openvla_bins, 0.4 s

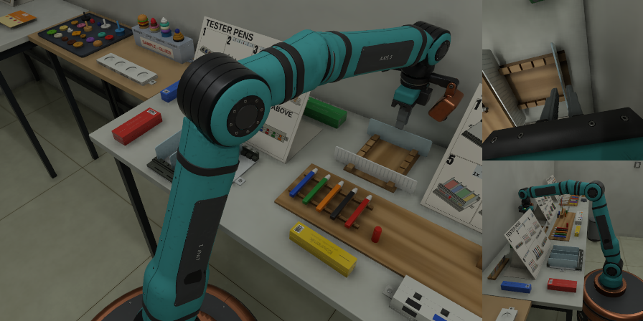R 430 -103 1025, 5 73 68, 64 -55 54, 16. Base. Camera 734, -5 -73 -68

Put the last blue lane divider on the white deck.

129 142 141 128 128 128 37 128 128 128
